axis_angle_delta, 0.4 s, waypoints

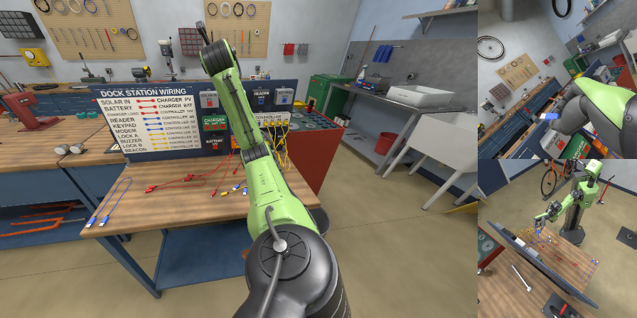R 510 -614 482, 87 -35 -34, -35 -94 6, 3, tips 16 33 124, 16 58 126, 6 45 63, -10 43 55. Base. Head -60 36. Camera 94 -77 556, 41 -70 -58, -86 -50 0

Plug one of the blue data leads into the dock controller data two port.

position: 1.4 -1.4 7.4; rotation: -0.08 -0.85 0.52 9.9; gripper: 0.0; thumb: 0.5 3.8 -1.9; index: 0.8 -3.9 -2.3; middle: 0.0 0.0 0.0; ring: 0.0 0.0 0.0
base: 0.0 0.0 0.0
